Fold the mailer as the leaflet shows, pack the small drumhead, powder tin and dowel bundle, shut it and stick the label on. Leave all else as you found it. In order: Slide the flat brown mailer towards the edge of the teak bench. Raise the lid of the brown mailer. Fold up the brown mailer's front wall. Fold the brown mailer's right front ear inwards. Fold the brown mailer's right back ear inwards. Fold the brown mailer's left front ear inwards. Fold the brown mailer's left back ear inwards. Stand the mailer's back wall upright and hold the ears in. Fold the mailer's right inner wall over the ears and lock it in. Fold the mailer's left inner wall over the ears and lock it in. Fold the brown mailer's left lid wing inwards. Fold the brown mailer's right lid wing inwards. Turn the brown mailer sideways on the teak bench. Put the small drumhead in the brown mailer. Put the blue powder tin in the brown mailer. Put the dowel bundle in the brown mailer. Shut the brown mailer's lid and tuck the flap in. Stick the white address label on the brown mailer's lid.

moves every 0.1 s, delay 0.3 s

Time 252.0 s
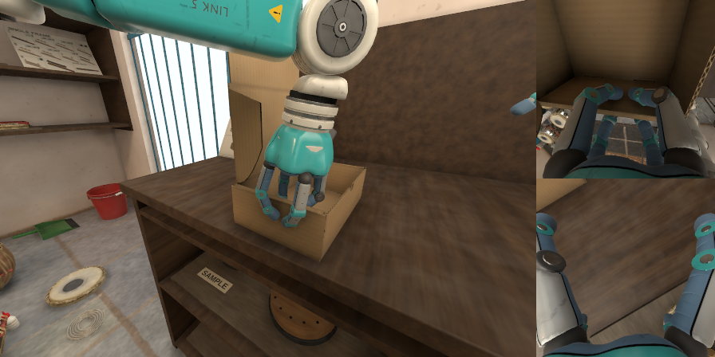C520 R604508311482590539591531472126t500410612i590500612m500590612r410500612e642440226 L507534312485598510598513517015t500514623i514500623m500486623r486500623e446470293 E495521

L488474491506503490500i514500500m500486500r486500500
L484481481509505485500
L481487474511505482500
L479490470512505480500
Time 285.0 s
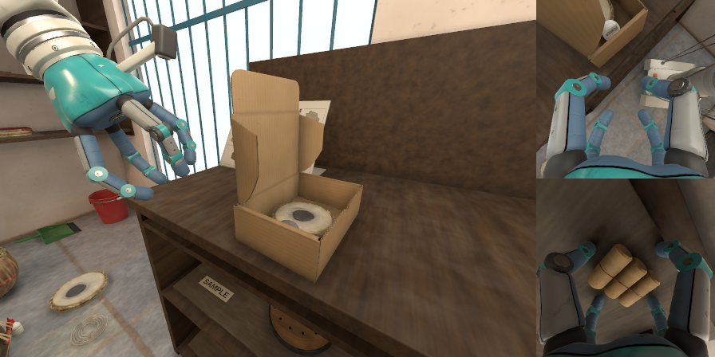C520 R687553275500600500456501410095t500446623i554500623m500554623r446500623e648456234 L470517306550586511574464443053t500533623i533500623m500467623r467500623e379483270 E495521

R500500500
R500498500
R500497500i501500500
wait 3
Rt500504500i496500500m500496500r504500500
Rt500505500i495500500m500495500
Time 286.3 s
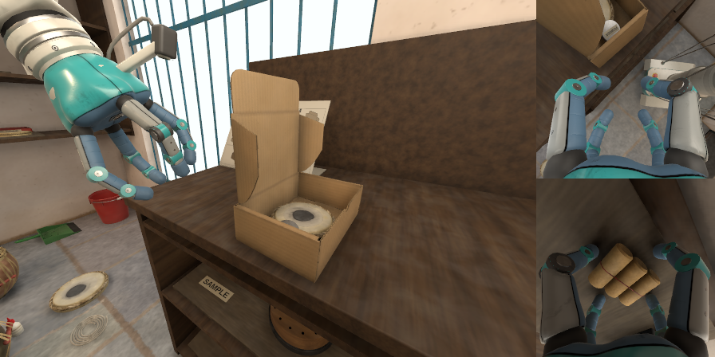C520 R686553275500600501456501410086t500450623i550500623m500550623r450500623e647455233 L470517306550586511574464443053t500533623i533500623m500467623r467500623e379483270 E495521

Rt500503500i495500500m500495500r505500500
Rt500503500i495500500m500495500r505500500
Rt500504500i495500500m500495500r505500500
Rt500505500i495500500m500495500r505500500
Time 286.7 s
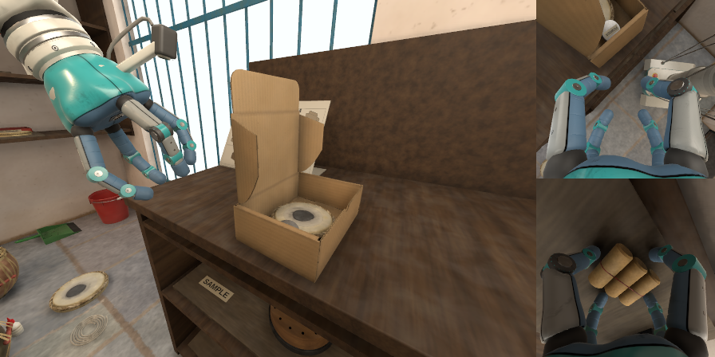C520 R686553275500600501456501410077t500453623i543500623m500544623r456500623e647455233 L470517306550586511574464443053t500533623i533500623m500467623r467500623e379483270 E495521

Rt500505500i495500500m500495500r505500500
Rt500505500i495500500m500495500r505500500
Rt500501500i495500500m500499500r505500500
Ri495500500r505500500
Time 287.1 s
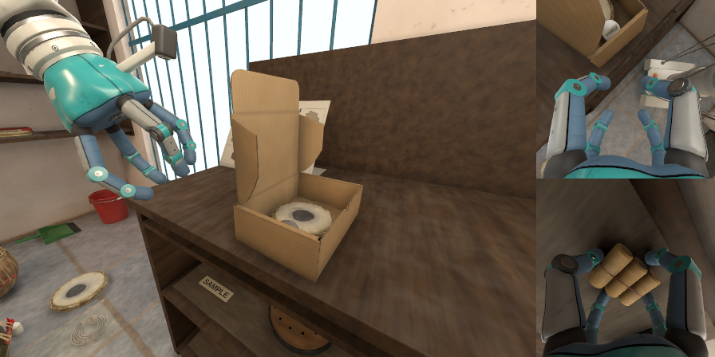C520 R686553275500600501456501410068t500457623i539500623m500539623r461500623e647455233 L470517306550586511574464443053t500533623i533500623m500467623r467500623e379483270 E495521

Ri495500500r506500500
Ri501500500r506500500
Ri499500500m500498500r502500500
Rt500506499i491500498m500491498r507500498
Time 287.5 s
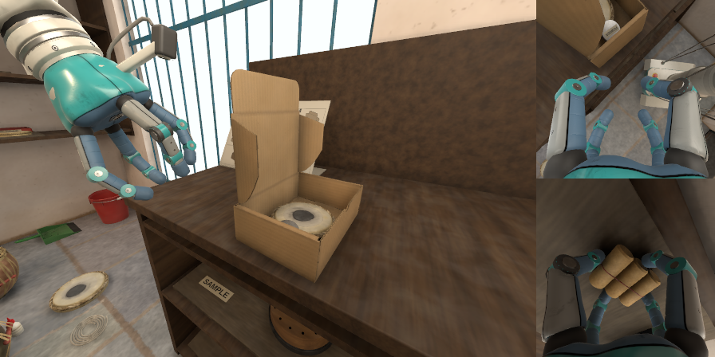C520 R686553275500600501456501410067t500458624i534500623m500538624r467500623e647455233 L470517306550586511574464443053t500533623i533500623m500467623r467500623e379483270 E495521

Rt500511497i484500495m500485496r513500495
R500498499t500514497i481500494m500482495r517500494
R500492499
R500484499
R500476500
R499469500
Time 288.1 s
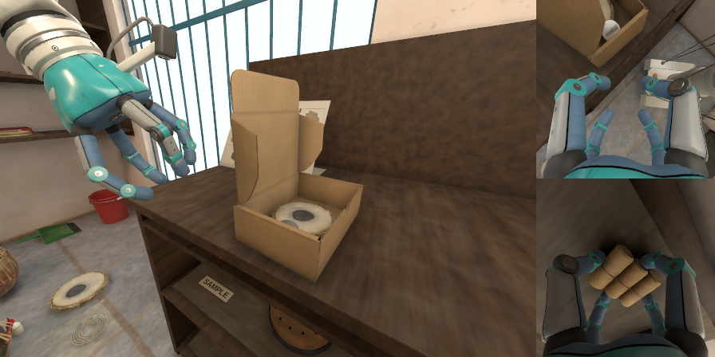C520 R686553275500600501456501410063t500460623i533500623m500537623r469500623e647455233 L470517306550586511574464443053t500533623i533500623m500467623r467500623e379483270 E495521

R496457502
R490450504e491476485
R472462512500501500500
R454481521500502500500
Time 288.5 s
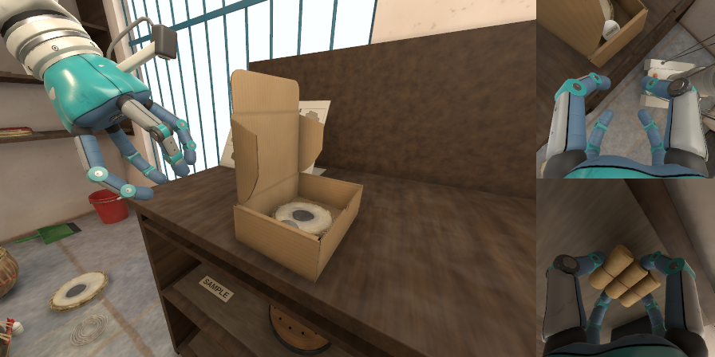C520 R686541275500600501456501410063t500460623i533500623m500537623r469500623e645447230 L470517306550586511574464443053t500533623i533500623m500467623r467500623e379483270 E495521

R445494525499503500500
R444498526
R444498526500502501500
R444498526501503501500
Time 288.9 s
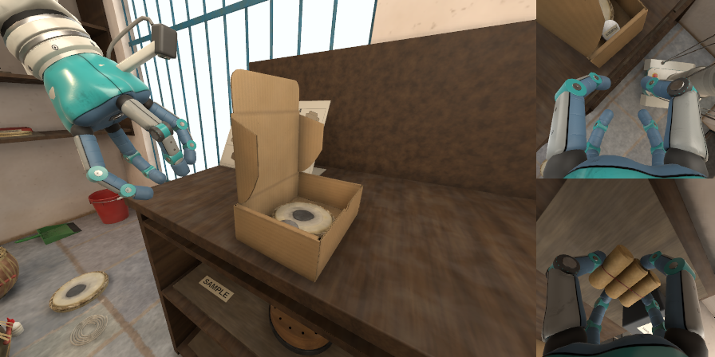C520 R672528282500600501454501411063t500460623i533500623m500537623r469500623e642440226 L470517306550586511574464443053t500533623i533500623m500467623r467500623e379483270 E495521

R444499526
R444499526500502500500
R444499526500503500500
R444498526m501483495
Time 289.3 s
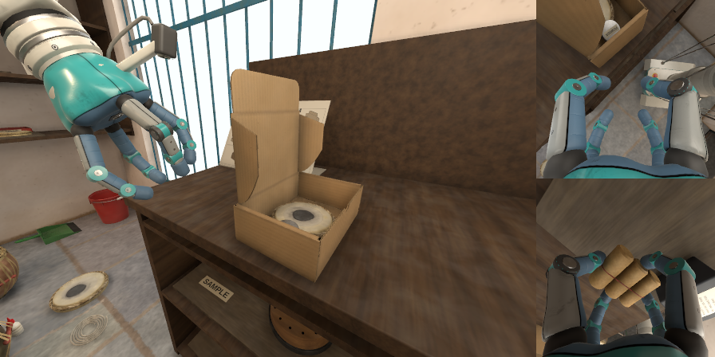C520 R647528293500600501451501413063t500460623i532500623m500537623r469500623e643442230 L470517306550586511574464443053t500533623i533500623m500467623r467500623e379483270 E495521

R444498527501503501500m501483495
R445498527m501483495e502542538
R445499527500503500500t500512498m501483496e495541545
R444498528m502483496
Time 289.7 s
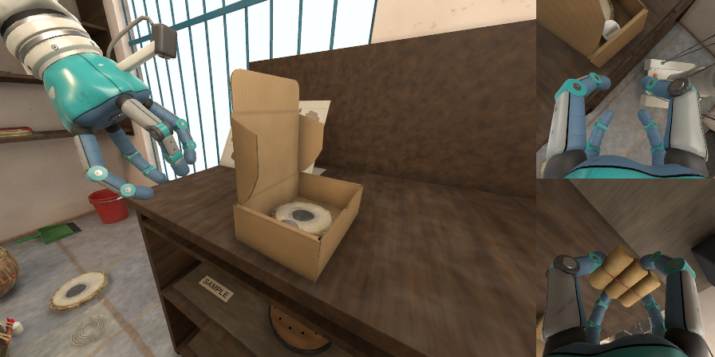C520 R623528304500600500449500414063t500460623i532500623m500537623r469500623e647457241 L470517306550586511574464443053t500533623i533500623m500467623r467500623e379483270 E495521

R444498528500502500500m502483496
R445498528500502501500m502483495
R445499527500503500500m502483495
R445499527501503500500m502483495
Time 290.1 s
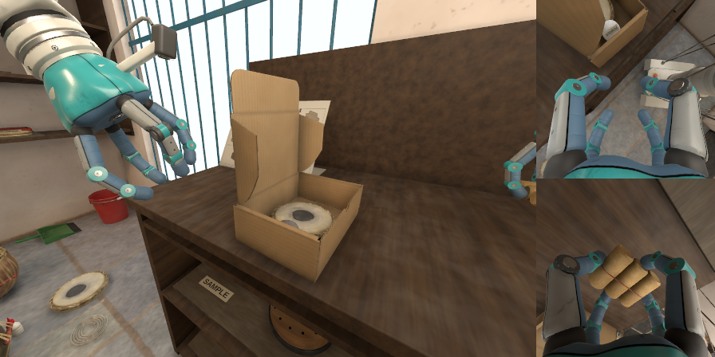C520 R599528316500600500446500416063t500460623i532500623m500536623r469500623e642474261 L470517306550586511574464443053t500533623i533500623m500467623r467500623e379483270 E495521

R445498527501502500500m502483495
R445499526500502500500m502483495
R444500525m502483496
R443502522501501500500m502483496
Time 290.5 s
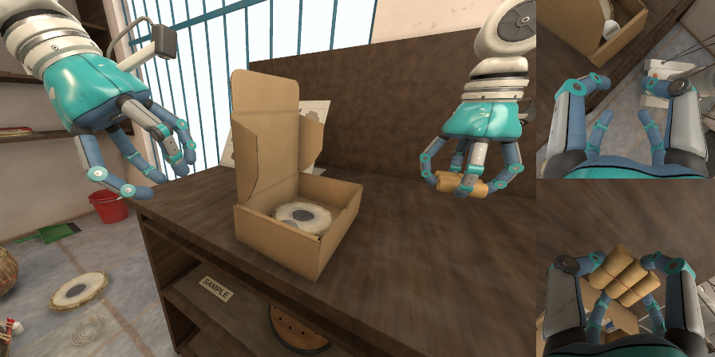C520 R576529328500600501442500418063t500460623i532500623m500536623r469500623e626483282 L470517306550586511574464443053t500533623i533500623m500467623r467500623e379483270 E495521

R442504518501501500500m502483496
R441506515m502483495
R441507513m502483495
R444509511m502483495
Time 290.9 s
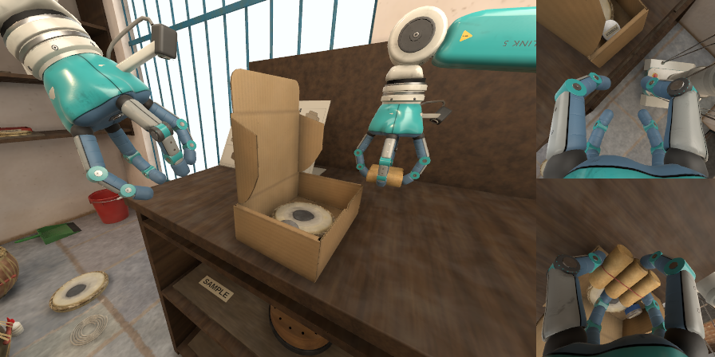C520 R555529338500600500441500419063t500460623i532500623m500536623r469500623e610485293 L470517306550586511574464443053t500533623i533500623m500467623r467500623e379483270 E495521

R464516507m502483496
R485523503m502483496
R499527501m502483496
R500526499m503483495
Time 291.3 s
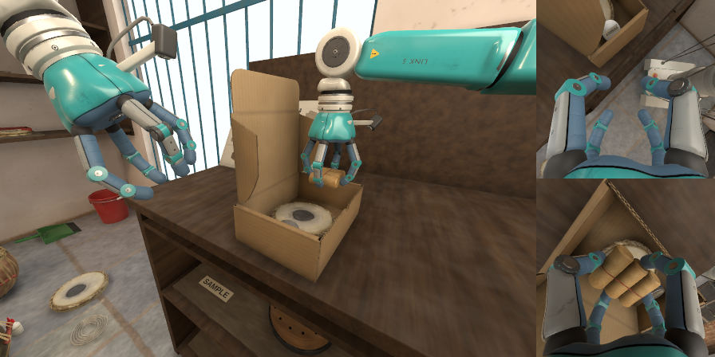C520 R529533344500600500440500420063t500460623i532500623m500536623r469500623e587487302 L470517306550586511574464443053t500533623i533500623m500467623r467500623e379483270 E495521

R500521499m503483495
R500516499m503483495
R501512499m503483496
R500510499m503483496
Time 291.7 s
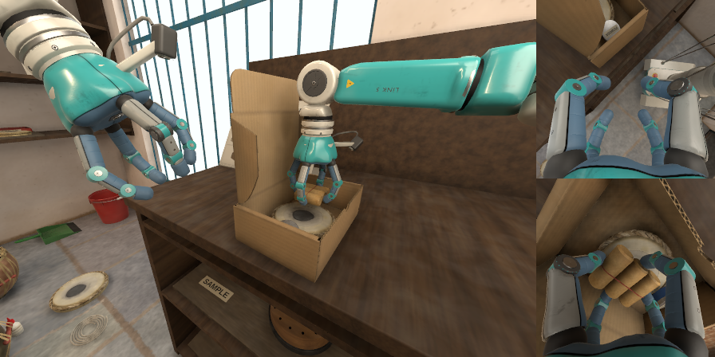C520 R526546345500600500440500420063t500460623i532500623m500536623r469500623e583493301 L470517306550586511574464443053t500533623i533500623m500467623r467500623e379483270 E495521

R500505500m503483496
Rm503483496
Rm503483496
Ri482500494m503483496
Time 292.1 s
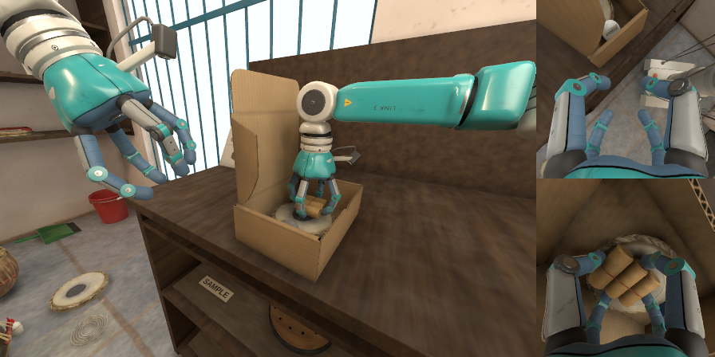C520 R526551345500600500440500420063t500460623i533500623m500536623r469500623e582495301 L470517306550586511574464443053t500533623i533500623m500467623r467500623e379483270 E495521

R500499499m503483496
Rm503483496
Rm503483496
Rm503483496
Rt500510498i485500496m503486497r514500496
Rt500504499i493500498m501494499r506500498
Rt500499500i501500500m500501500r499500500
Rt500498500i502500500m500502500r498500500
Rt500497500i503500500m500503500r497500500
Rt500496500i503500500m500504500r496500500
Rt500492500i513500500m500509500r486500500
Rt500496500i513500500m500511500
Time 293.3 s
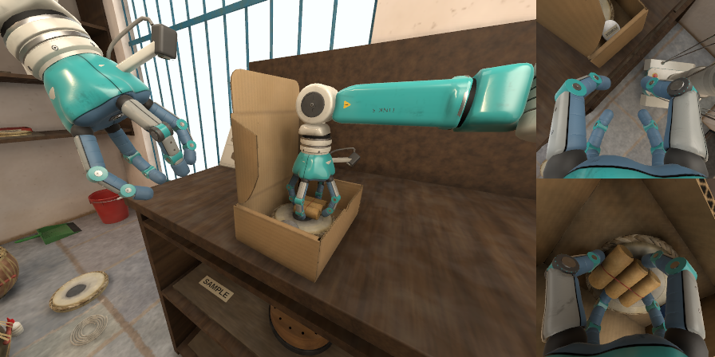C520 R526551345500600500440500420067t500457623i535500623m500538623r467500623e582495301 L470517306550586511574464443053t500533623i533500623m500467623r467500623e379483270 E495521

Rt500499500i513500500m500510500
Ri509500500m500507500
hold
hold
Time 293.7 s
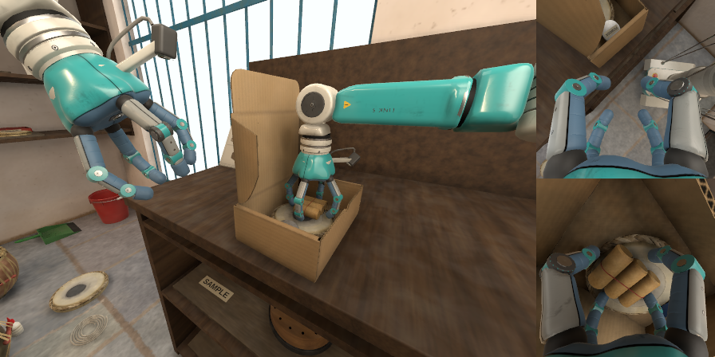C520 R526551345500600500440500420081t500452623i545500623m500546623r456500623e582495301 L470517306550586511574464443053t500533623i533500623m500467623r467500623e379483270 E495521

Ri500500499m500501500
Ri496500500m500500501
Rm500499501
R500497500m500498500
R500485500i498500500m500498500
R500469499m500497500
